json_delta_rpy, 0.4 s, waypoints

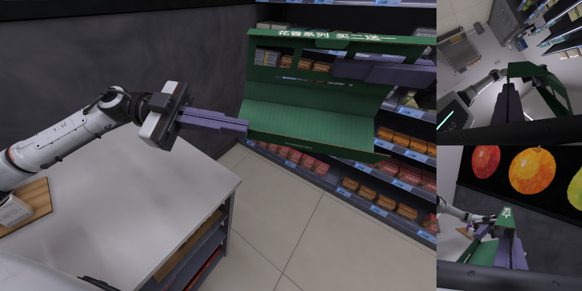R 476 -63 431, -1 100 0, 99 1 16, 1. L 387 68 343, 0 -100 1, 92 0 40, 0. Base. Head 19 42. Camera 149 27 518, 70 24 -67, 33 -95 0

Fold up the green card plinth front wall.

{"right": {"position": {"x": -23.5, "y": 0.7, "z": 4.5}, "rotation": {"roll": -0.1, "pitch": -23.3, "yaw": -0.3}, "grip": 0.00}, "left": {"position": {"x": 21.3, "y": -1.0, "z": -0.2}, "rotation": {"roll": 0.9, "pitch": 26.2, "yaw": 0.3}}}
